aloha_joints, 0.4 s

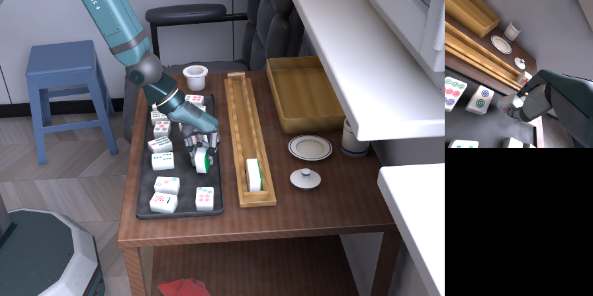R joints 6 70 85 -13 -4, 684 -53 71, 0 -4 -100, 100 -5 0, 12, tips 15 26 125, 15 63 126, 7 44 66. Torso joints 734. Camera 930 -972 779, -17 79 -59, 98 19 -3
[0.105, 1.227, 1.488, -0.222, -0.072, 0.13, 0.015, 0.026, 0.125, 0.015, 0.063, 0.126, 0.007, 0.044, 0.066, 0.734]

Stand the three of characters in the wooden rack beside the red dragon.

[0.056, 1.308, 1.201, -0.031, -0.261, 0.00, 0.015, 0.033, 0.123, 0.016, 0.056, 0.124, 0.006, 0.044, 0.066, 0.734]
